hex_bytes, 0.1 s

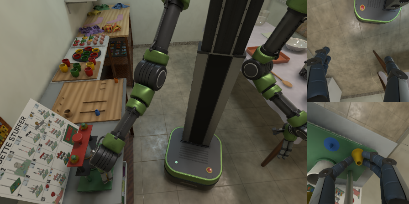R -232 763 306, -7 99 -11, 55 -6 -83, 19, tips 0 -19 145, 12 18 146, -12 17 146. L 669 821 489, 0 100 0, 26 0 97, 126, tips 0 75 145, 12 -74 147, -12 -74 147. Base. Camera 809, -1 70 71, 100 2 0

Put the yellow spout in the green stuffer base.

800800800800800800CEE800800800800800800800818800800800800800800800000800800800800800800800800800800800800
